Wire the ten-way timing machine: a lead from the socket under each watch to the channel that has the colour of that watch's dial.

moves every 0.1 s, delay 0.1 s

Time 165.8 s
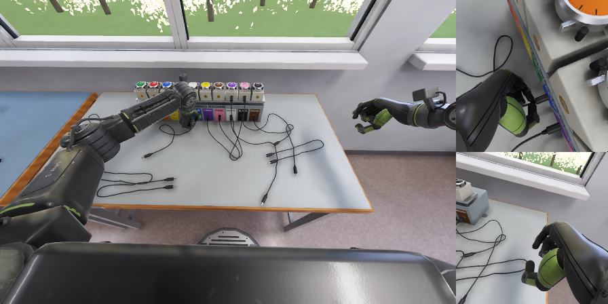C555 R607592343460590516519491598013t517527606i517567608m506543574r490540566l479539560e635551236 L465630386548580536586449498000t517461606i519443608m506456574r490460566l479461560e417575308 E501556

Lt500496500
Lt501498498i501504498m500500499r500500499l500500499
Lt501497498i501505498m500500498r500500498l500499498
Lm500500497
Lt501496498i501505498m500500497r500500497l500499498
Lt501495497i501506497l500500498
Lm500500498r500499498
Lt501494496i501507496
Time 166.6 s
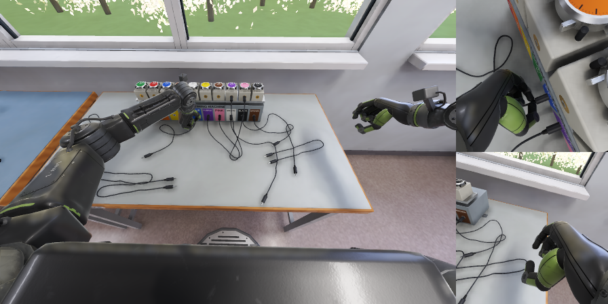C555 R607592343460590516519491598013t517527606i517567608m506543574r490540566l479539560e635551236 L465630386548580536586449498000t518461606i519444608m506456571r490460563l479460556e417575308 E501556

L500499503499498500500t501493496
L501499506498497500500i501508496
L501499508498496500500t502492496r500500499
L501499509499496500500t502491495i502509495m500500499
L501499511499496500500i502510495l500500499
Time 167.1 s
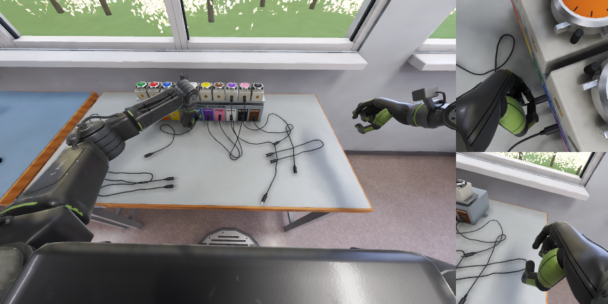C555 R607591343460590516519491598013t517527606i517567608m506543574r490540566l479539560e635551237 L465630388546582535586450504000t516461606i519444608m506456569r490459562l479460556e420575310 E501556

L501499511498496500500t503490494i502510494
L501499512498496500500
R499500503 L502499513499496499500t503489494i502512494
hold
Lt503489494i502514493m500500499r500500499
